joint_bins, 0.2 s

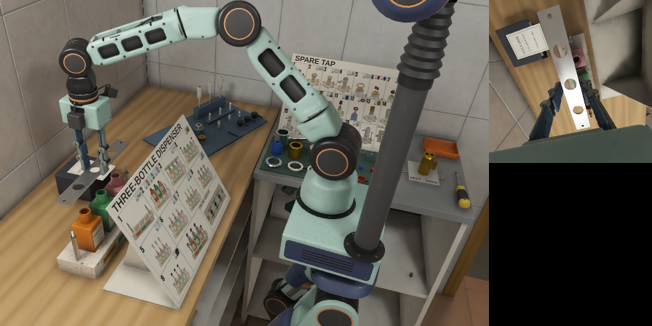R joints 1 39 26 74 -18 70 -67, 598 142 1058, 1 -1 -100, -100 -4 0, 39. Torso joints 391. Base. Camera -11 902 1722, 23 -79 -57, -95 -32 7

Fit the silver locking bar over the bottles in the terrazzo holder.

123 125 129 142 128 119 136 54 128 128 128 128
